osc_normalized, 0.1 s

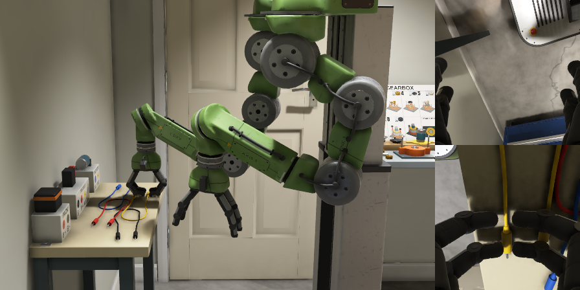R 441 -312 8, 0 0 -100, 100 -2 0, 12, tips 18 -16 128, 18 12 127, -18 12 127, -18 -12 127. L 257 112 76, 4 -9 -100, -93 35 -7, 126, tips 18 74 147, 18 -74 147, -18 -74 147, -18 74 147. Base. Camera 281 1348 550, -4 -97 -22, -100 4 1

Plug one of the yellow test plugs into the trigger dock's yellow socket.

[0.000, 0.002, -0.022, 0.008, 0.002, -0.004, 0.65, 0.000, 0.000, 0.000, 0.000, 0.000, 0.000, 0.000, 0.000, 0.000, 0.000, 0.000, 0.000, 0.000, 0.000, 0.000, 0.000, 0.000, 0.000, -1.00, 0.000, 0.000, 0.000, 0.000, 0.000, 0.000, 0.000, 0.000, 0.000, 0.000, 0.000, 0.000, 0.000, 0.000, 0.000]
